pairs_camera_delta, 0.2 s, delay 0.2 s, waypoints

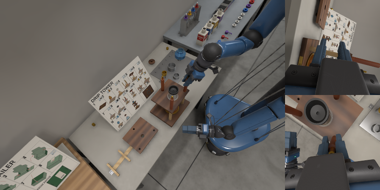R 236 -70 840, -27 51 82, -10 -86 50, 18. L 241 197 882, -95 -1 30, -25 -49 -83, 30. Base. Camera 988, -12 -49 -86

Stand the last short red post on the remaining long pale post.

R: position x=+0 y=+0 z=+0 rotation rx=+0.4 ry=+0.3 rz=+0.3 grip=+13 | L: position x=+0 y=-1 z=+0 rotation rx=+0.0 ry=+0.4 rz=+0.4 | base forward=+0 left=+0 turn_left=+0.0
